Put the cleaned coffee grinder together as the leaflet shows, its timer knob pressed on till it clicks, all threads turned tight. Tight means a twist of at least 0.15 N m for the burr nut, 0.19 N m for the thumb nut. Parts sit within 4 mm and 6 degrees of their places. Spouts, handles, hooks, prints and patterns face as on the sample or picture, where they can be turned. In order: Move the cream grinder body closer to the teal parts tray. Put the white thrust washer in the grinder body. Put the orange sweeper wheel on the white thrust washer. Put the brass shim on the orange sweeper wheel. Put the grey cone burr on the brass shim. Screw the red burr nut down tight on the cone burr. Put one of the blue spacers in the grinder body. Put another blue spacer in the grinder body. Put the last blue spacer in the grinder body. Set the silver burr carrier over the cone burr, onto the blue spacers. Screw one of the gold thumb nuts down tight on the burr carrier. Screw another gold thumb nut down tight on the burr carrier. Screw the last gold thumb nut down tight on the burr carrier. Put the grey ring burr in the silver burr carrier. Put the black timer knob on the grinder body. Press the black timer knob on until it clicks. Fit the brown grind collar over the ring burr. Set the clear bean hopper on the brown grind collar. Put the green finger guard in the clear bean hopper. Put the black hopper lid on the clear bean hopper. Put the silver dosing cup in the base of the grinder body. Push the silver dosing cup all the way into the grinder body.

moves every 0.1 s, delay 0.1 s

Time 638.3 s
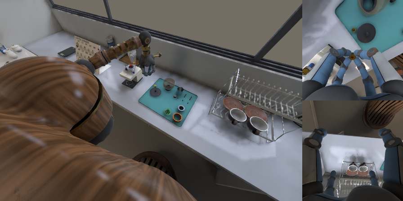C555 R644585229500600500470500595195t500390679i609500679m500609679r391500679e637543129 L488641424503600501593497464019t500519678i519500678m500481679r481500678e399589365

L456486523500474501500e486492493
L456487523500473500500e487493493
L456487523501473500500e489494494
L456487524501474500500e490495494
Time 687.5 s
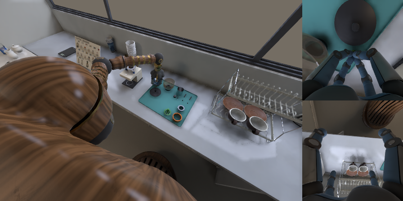C555 R644586230500600500470500595195t500390679i609500679m500609679r391500679e638543130 L514682429500600500423500436000t500513675i513502680m499496673r486502680e425593377

Lt500502501i487499494m500501500r513499494
Lt500505503i493499497m500495503r507499497
hold
Lt500501500i491500495m500498500r510499495
Lt500495497i484500491m500507496r517499491
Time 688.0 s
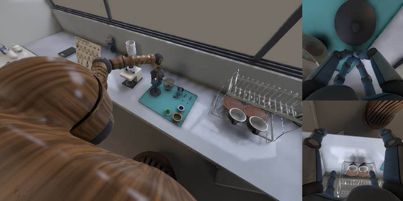C555 R644586230500600500470500595195t500390679i609500679m500609679r391500679e638543130 L514682429500600500423500436005t500517677i513502680m499492675r486502680e425593377

Lt500492495i480500487m500512492r521499487
L498508499m500511493
L498505498t500498499i483499490m500505497r517499490
L498499498t500505502i492499496m500496502r508499496
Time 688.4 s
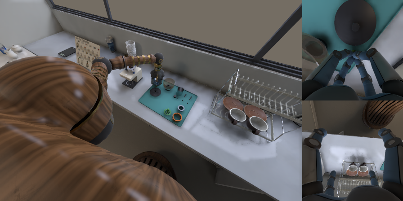C555 R644586230500600500470500595195t500390679i609500679m500609679r391500679e637543130 L514682429500600500423500436000t500513675i513502680m499496673r486502680e425593377

L498493498t500505503i493499497m500495503r507499497
L498488499e499492502
L498486499t500498499i487499493m500503498r513500493
L499491499t500498502i500499499m500497503r500500499
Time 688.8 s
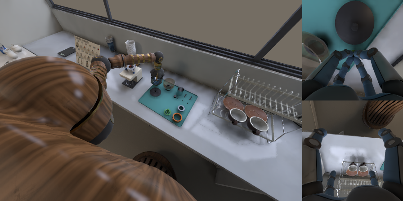C555 R643585229500600500470500595195t500390679i609500679m500609679r391500679e637543129 L514678428500600500423500437005t500517677i513502680m499492675r486502680e424590377

hold
Lt500498502m500498503r501499499
Lt500495500m500502501r500499500
L499500499t500494500m500504500r500499500
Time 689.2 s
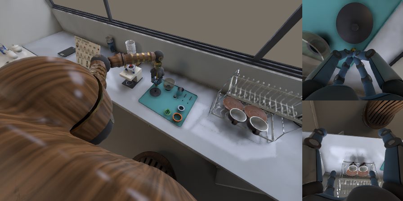C555 R643585229500600500470500595195t500390679i609500679m500609679r391500679e637543129 L514677428500600500423500436005t500514679i513501679m499489679r486501679e424590377

Lt500494500m500505500
Lt500505499i505500500m500492499r495500500
Lt500512499i511500500m500486499r490500500
Lm500486499
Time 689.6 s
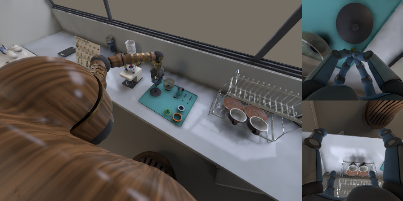C555 R643585229500600500470500595195t500390679i609500679m500609679r391500679e637543129 L514677428500600500423500436013t500517679i518500679m499485678r482501679e424590377

Lt500507500m500491500r494500500
Li502500500
hold
Lr500499500
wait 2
L498502499500506500500
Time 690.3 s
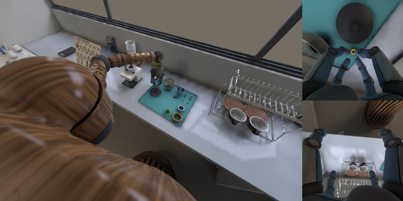C555 R643585229500600500470500595195t500390679i609500679m500609679r391500679e637543129 L514677428500600500423500436028t500524679i524500679m499476678r476500679e424590377

L498504499500512500500
L498508499500512500500
L498511499500510500500
L498510499
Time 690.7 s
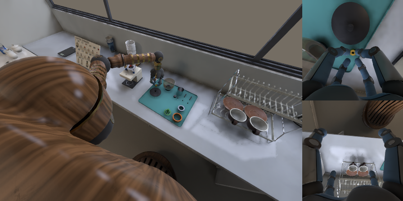C555 R643585229500600500470500595195t500390679i609500679m500609679r391500679e637543129 L513680428500600500414499449028t500524679i524500679m499476678r476500679e424591377

L499509499500502499500
L499508499
L498506499e503501501
hold
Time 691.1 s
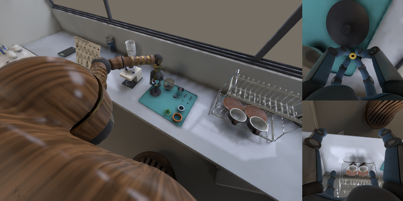C555 R643585229500600500470500595195t500390679i609500679m500609679r391500679e637543129 L513684427500600499412500452028t500524679i524500679m499476678r476500679e424592376

L499500500
hold
Lt500495500i494500500m501504501r506500500
hold
Lt500495500i494500500m500505500r506500500
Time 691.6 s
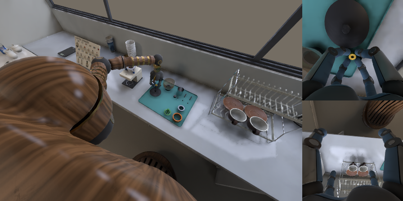C555 R643585229500600500470500595195t500390679i609500679m500609679r391500679e637543129 L513685427500600500412500452025t500521679i522500680m500477679r478500680e424592376

Lt500500499i500500499m500507499r502500499
Lt500495497i491500495m500508496r509500495
Lt500490495i485500492m500513493r515500492
Lt500490495
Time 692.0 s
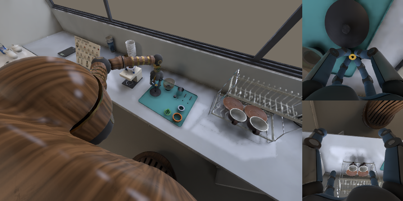C555 R643585229500600500470500595195t500390679i609500679m500609679r391500679e637543129 L513685428500600500412500452020t500520679i520501679m500480680r481500679e424592376

Lr514501493
Lm499512493
hold
L500498499
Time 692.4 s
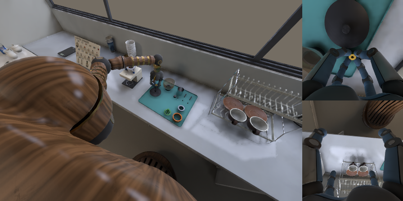C555 R643585229500600500470500595195t500390679i609500679m500609679r391500679e637543129 L513685427500600500412500452019t500519679i520501679m501480679r481500679e424592376

L500495499
L499491499
L499487499
L499486499
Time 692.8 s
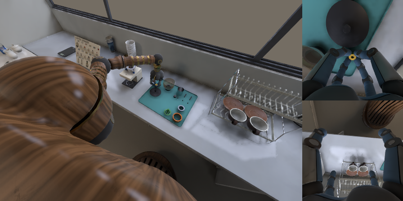C555 R643585229500600500470500595195t500390679i609500679m500609679r391500679e637543129 L513682427500600500412500452019t500519679i520501679m500480679r481500679e424591376

L499486499
L499490500
L499495500
hold
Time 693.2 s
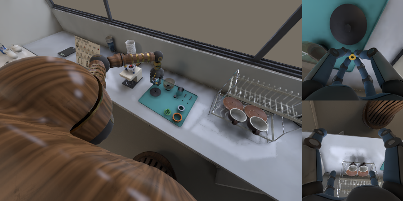C555 R643585229500600500470500595195t500390679i609500679m500609679r391500679e637543129 L513677427500600500412500452019t500519679i520501679m500480679r481500679e423589377

hold
L498493500
L498486500500498500500
L496481500500489500500e499491502
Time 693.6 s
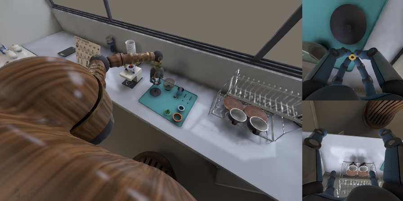C555 R643585229500600500470500595195t500390679i609500679m500609679r391500679e637543129 L513675428500600500413500452019t500519679i520501679m500480679r481500679e422588377

L494479500500480500500e496490501
L491476501500472500500i485499492m499513493r514502492e494491500
L487473502500466500500t500490495i483499491m499514492r516502491e492493499
L483473503500464500500t500488494i481499490m499516491r518502490e490493498
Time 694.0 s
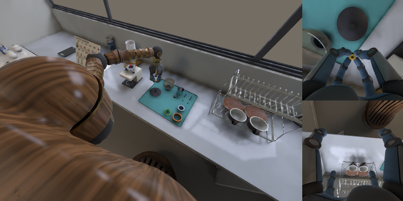C555 R643585229500600500470500595195t500390679i609500679m500609679r391500679e637543129 L510666428500600500434500424019t500519679i520500679m500480679r481500679e418584376

L481475503500464500500i480500489e488492497
L479476503500464500500m500516491r519501490
L477477504499464500500
L476479505499464500500e487495495
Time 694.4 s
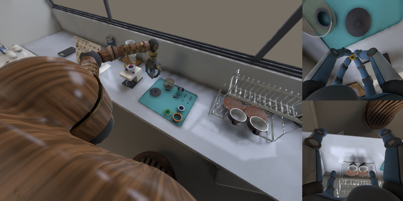C555 R643585229500600500470500595195t500390679i609500679m500609679r391500679e637543129 L501655430500600501485501401019t500519679i519501679m500481679r481500679e412581374

L475481505500464500500e487494495
L474482505500464500500e486495494
L473482505500464500500e487496494
L473483505500464500500e486496493
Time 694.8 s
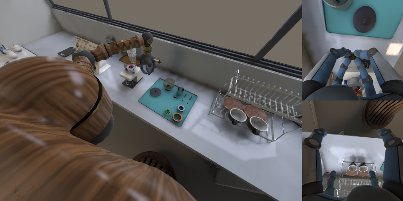C555 R643585229500600500470500595195t500390679i609500679m500609679r391500679e637543129 L490646433500600500540500408019t500519679i519501679m500481679r481500679e404579371

L473483505500464500500e488496494
L473484505500464500500e489498494
L473485505500464500500e489496494
L472486505500463500500e489496494
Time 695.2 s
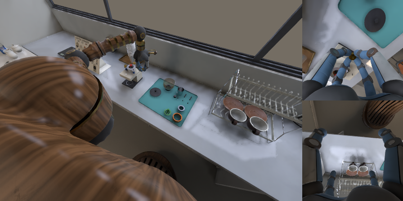C555 R644585229500600500470500595195t500390679i609500679m500609679r391500679e637543129 L479639435501600500583500444019t500519679i519501679m500481679r481500679e398577367

L472486505500464500500e490498494
L471488505500467501500e491499494
L472492505500471501500e491498494
L475499504500481500500e491499494
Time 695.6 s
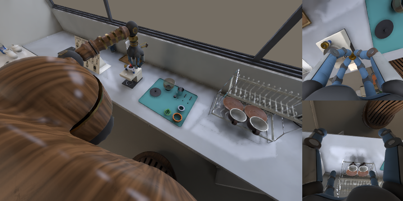C555 R644585229500600500470500595195t500390679i609500679m500609679r391500679e638543129 L466634438500600500600500494019t500519679i519501679m500481679r481500679e392577364

L480505503500492500500
L488508502
L496508500
L500504499
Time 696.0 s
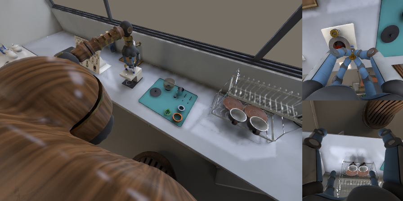C555 R644585229500600500470500595195t500390679i609500679m500609679r391500679e638543129 L459637440500600500600500507019t500519679i519501679m500481679r481500679e390578362

L500500499
hold
Lt500487493i481500489m499516491r519502489
L499499499500498500500
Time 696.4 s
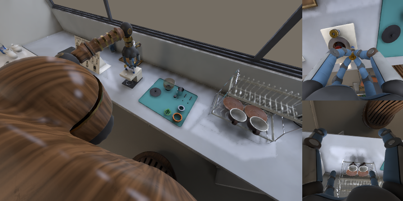C555 R644585229500600500470500595195t500390679i609500679m500609679r391500679e638543129 L459637440500600500600500506019t500519679i519501679m500481679r481500679e390578362

L500500499500493500500
L500500499500488500500
L500500499500486500500
L500501499500486500500e501502500
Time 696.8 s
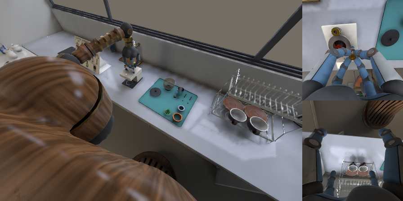C555 R644585229500600500470500595195t500390679i609500679m500609679r391500679e638543129 L459638440500600500598500522019t500519679i519501679m500481679r481500679e391579362

L500502499500490500500
L499502499501495500500
L500503499
L500504499
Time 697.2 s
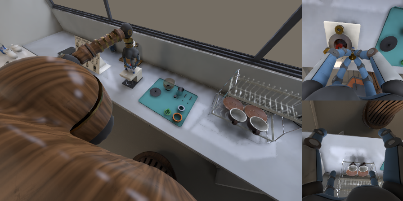C555 R644585229500600500470500595195t500390679i609500679m500609679r391500679e638543129 L459639440500600501595500532019t500519679i519501679m500481679r481500679e390580361

L500504499
L500504499
L500504498
L500504498
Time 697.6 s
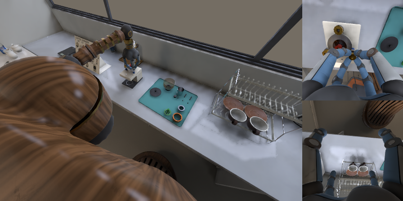C555 R644585229500600500470500595195t500390679i609500679m500609679r391500679e638543129 L459641440500600501595500531019t500519679i519501679m500481678r481500679e391581361

L499506499
L499504500t500491495i487500493m500510495r514502493
L500499499t500490494i485501492m500513493r516503491
Lt500489494i483501491m500514493r518503490
L500500500
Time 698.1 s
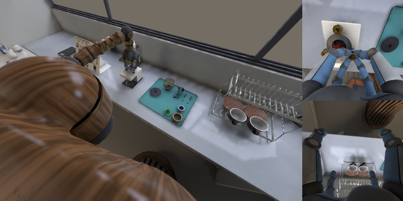C555 R644585230500600500470500595195t500390679i609500679m500609679r391500679e638543129 L459642440500600501595500531019t500518678i519500679m500480679r481500679e391582361

hold
Lm500515492
hold
L500500500500501500500t501488493i482501490m500516491r519502489
L500500500500514500500t501487493i480501489m500518490r521502488e500491502
L500500500500533500500e499487502
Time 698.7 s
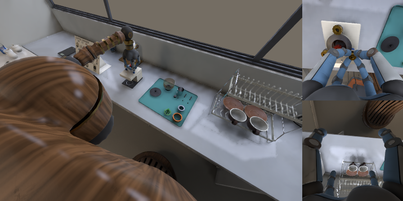C555 R644585230500600500470500595195t500390679i609500679m500609679r391500679e638543129 L459643440500600500597500523019t500518678i519500679m500480679r481500679e391581362

L500499500500543500500
L500499500500546499500e500494501
L500500500500547499500
L500500500500546500500e501494502
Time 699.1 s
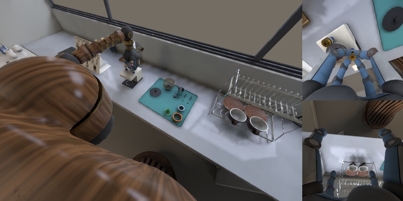C555 R644586230500600500470500595195t500390679i609500679m500609679r391500679e638543130 L459643440500600500590500456019t500518678i519500679m500480679r481500679e390578362

L500499500501546500500
L500499500501547499500e500495501
L500500500500546499500
L500500500500546500500e502492503
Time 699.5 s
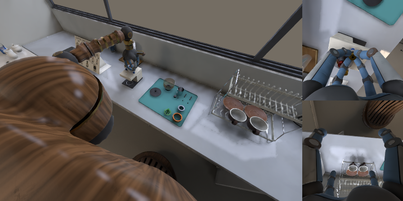C555 R644585230500600500470500595195t500390679i609500679m500609679r391500679e638543130 L459643440501600500540500408018t500519679i519501679m500481678r481501679e389576362

L501499500500546500500
L501500500500546500500
L500500500500547499500e501496501
L500499500501547499500m501516491
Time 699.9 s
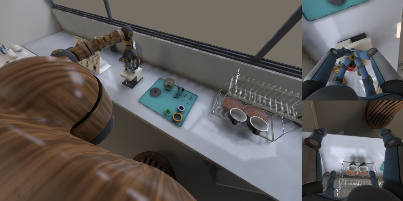C555 R644585230500600500470500595195t500390679i609500679m500609679r391500679e638543130 L459643440501600499471499404018t500519679i519501679m500481678r481501679e390573362

L500500500501546500500
L500500500500546500500e502496502
L501500500500546500500
L501500500500546500500e502495502
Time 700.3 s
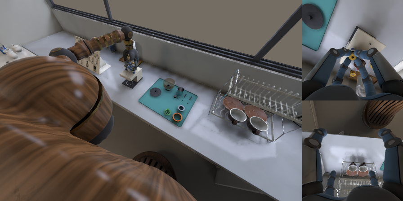C555 R644585230500600500470500595195t500390679i609500679m500609679r391500679e638543130 L459643440500600499416499446018t500519679i519501679m500481678r481501679e390572362

L501499500500546499500
L500500500500547499500e501497501
L500500500501547500500
L500499499501546500500
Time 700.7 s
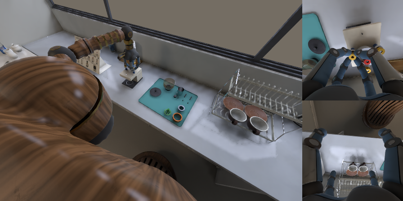C555 R644585230500600500470500595195t500390679i609500679m500609679r391500679e638543130 L459643440500600499401500514018t500519679i519501679m501481678r482500679e390570363

L500500500500546499500e501496501
L500500500500546499500
L501499500501546500500
L501500500501546500500e502497502
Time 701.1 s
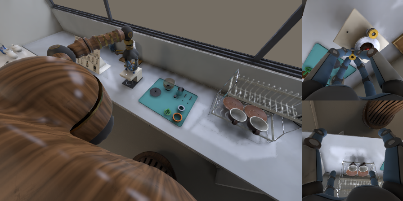C555 R644585230500600500470500595195t500390679i609500679m500609679r391500679e638543130 L459643440500600499434500575019t500519679i520501679m501481678r482500679e390569363

L500500500500546500500
L500500500500546500500
L500500500500546499500e501497501
L500500499500546499500t501489494i482501491m499515493r517502491
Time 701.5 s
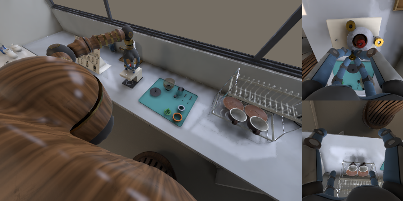C555 R644585230500600500470500595195t500390679i609500679m500609679r391500679e638543130 L459642440499600499498501600019t500518678i520501679m501480679r482499679e390567363

L500500499501545499500t500495497i493500496m500506497r507501496
L500500500501545500500t500501500i501500500m501500500r500500499e501497501
L500500500500536500500m500499500r499500500
L500500499500517500500t500502500i502501500m500499499r499500500
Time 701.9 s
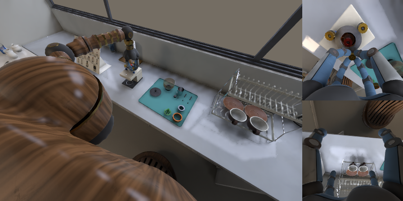C555 R644585230500600500470500595195t500390679i609500679m500609679r391500679e638543130 L459643440499600500558500581022t500519679i521500680m501478680r480499679e390566363

Lt500502500i502501500m501499499r499501500
Lt500504500i504501500m501497500r497501500
Lm501497500
Li502500500r498500500
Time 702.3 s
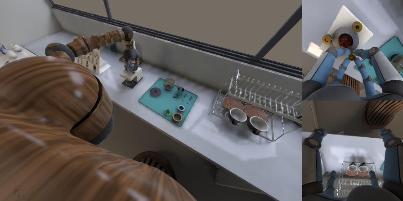C555 R644585229500600500470500595195t500390679i609500679m500609679r391500679e638543129 L459643440499600500561500579029t500523679i525501679m501475679r477500679e389566362

L500497499500486500500m499500500r498500500
L500496499501466500500m499501500
L500496499501456500500t500501500e501500501
L499496498501454500500e501498501
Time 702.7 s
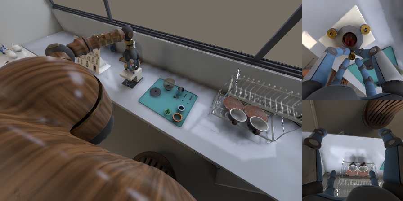C555 R644585229500600500470500595195t500390679i609500679m500609679r391500679e638543129 L459642440499600501523499597029t500524679i525501679m501475679r476500679e389566362

L499496498501454500500e501498501
L500497499501453499500i500499499e501500501
L500499499501453499500
L500499499501454500500
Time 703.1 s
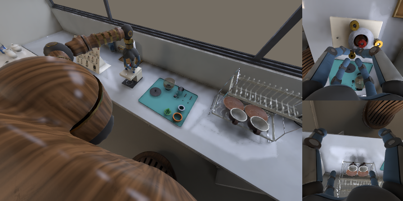C555 R644584229500600500470500595195t500390679i609500679m500609679r391500679e638542129 L459640440499600502453498588030t500525679i525500679m500475679r476500679e389566362

L500500499501454500500e502502501
L500499499501454499500
L499499499501453499500
L499500498501453499500e502505501
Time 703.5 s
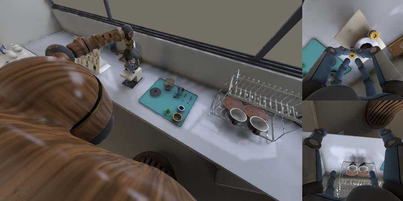C555 R644585229500600500470500595195t500390679i609500679m500609679r391500679e638543129 L459641440499600502406498535030t500525679i525500679m500475679r476500679e389569362

L500499498501454499500
L500499499502454499500e501501501
L500500499502454499500
L499499499501454499500
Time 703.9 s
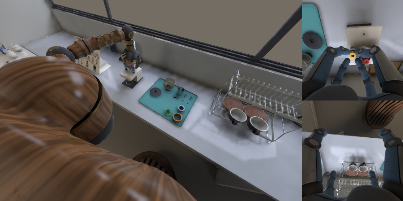C555 R644585229500600500470500595195t500390679i609500679m500609679r391500679e638543129 L459641440498600504406499465030t500525679i525500679m500475679r476500679e388570362

L499499499501453498500e502504501
L500499499502453498500
L500499498502454498500
L500500498501454498500e502508500
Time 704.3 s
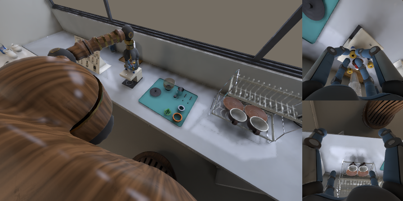C555 R644585229500600500470500595195t500390679i609500679m500609679r391500679e638543129 L459641440498600504453503412030t500525679i525500679m500475679r476500679e388573361

L499499499501454498500
L499499499502454498500e502505501
L500500499502454498500
L500499499502454498500e503508501
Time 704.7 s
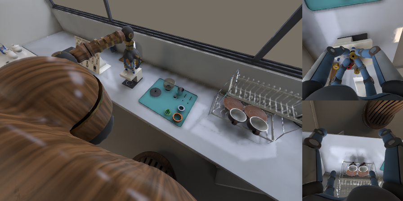C555 R644585229500600500470500595195t500390679i609500679m500609679r391500679e638543129 L459641440498600505523505403030t500525679i525500679m500475679r476500679e389576361

L500499498502453498500
L500500499502453498500e502508500
L500501499502454498500
L499501499502454498500e503510500
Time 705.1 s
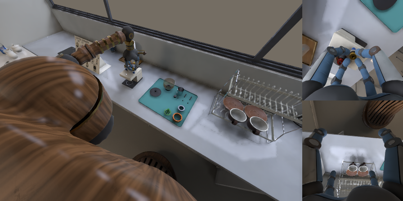C555 R644585229500600500470500595195t500390679i609500679m500609679r391500679e638543129 L459642440497600506581506442030t500525679i525500679m500475679r476500679e389580361

L500502498503454497500
L500502498503454497500t500499500i499500500m500502500r502500499e503513499
L499502499502454497500t500496500i496500500m500505500r506500499
L499501499502454497500t500496500r505500500e504512500
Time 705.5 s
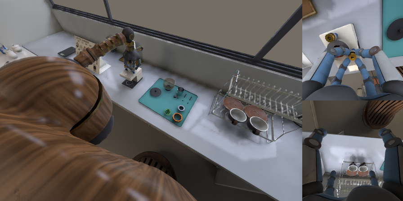C555 R644585229500600500470500595195t500390679i609500679m500609679r391500679e638543129 L459643440497600507599503510026t500523679i524500679m500477679r477500679e390587360

L500501499502464498500t500496500i495500500m500505500r502500500
L501500499501483499500t500496500i495500500m499500499r499501499
Lt500495500i495500500m499500499r499501499
Lt500498498i496500497m499508496r507500497
